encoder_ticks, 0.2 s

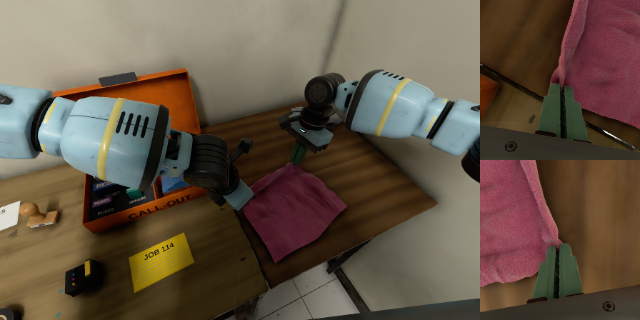R joints 109 34 -92 73 97 -81 -79, 581 -207 843, -12 16 -98, 89 45 -3, 2. L joints 127 12 -118 104 77 -45 43, 472 -39 844, 21 -30 -93, -82 -57 0, 3. Torso joints 404. Base. Head -6 49. Camera 193 -8 1306, 66 -7 -75, -10 -100 0
3286,2434,1002,2882,3153,1123,1153,2,3490,2187,703,3234,2922,1531,2541,3,404,0,0,2048,1983,2602

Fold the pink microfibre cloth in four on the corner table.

3286,2425,1007,2865,3157,1120,1139,3,3490,2190,704,3230,2926,1530,2538,3,404,0,0,2048,1983,2602
